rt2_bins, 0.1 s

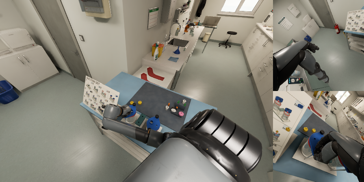R 485 -229 166, 1 0 -100, 22 -98 1, 19, tips 17 29 123, 25 64 125, 6 64 125, -14 43 56. L 371 482 601, 0 0 -100, -100 0 0, 96, tips 17 13 122, 29 -106 123, 6 -107 125, -18 -107 121. Base. Head -38 45. Camera 115 -50 825, 56 -44 -71, -62 -79 0

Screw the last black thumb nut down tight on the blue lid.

0 128 128 128 129 129 162 210 128 124 129 128 131 129 128 130 129 128 128 128 128 128 128 128 128 128 0 128 128 128 128 128 128 128 128 128 128 128 128 128 128 128 128 128
